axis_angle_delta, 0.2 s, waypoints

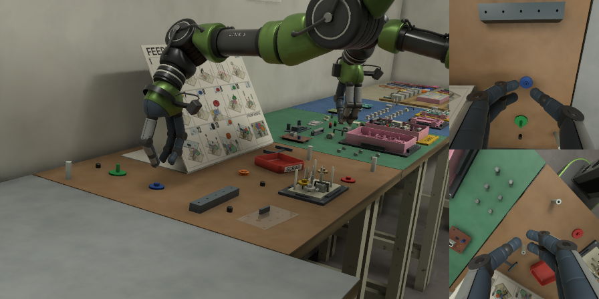R 403 -289 118, -1 0 -100, -71 70 0, 8, tips 0 -13 145, 12 12 147, -12 12 147. L 596 216 65, -2 -3 -100, 10 99 -3, 18, tips 0 18 146, 12 -17 146, -12 -17 147. Base. Camera -87 1169 391, 48 -84 -25, -86 -51 9

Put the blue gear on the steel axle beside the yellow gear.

right position: 0.0 0.0 0.0; gripper: 0.8; thumb: 0.0 0.0 0.0; index: 0.0 0.0 0.0; middle: 0.0 0.0 0.0
left position: 0.3 0.2 -0.2; rotation: 0.09 -0.18 -0.98 2.2; gripper: 1.8; thumb: 0.0 0.0 0.0; index: 0.0 0.0 0.0; middle: 0.0 0.0 0.0
base: 0.0 0.0 0.0
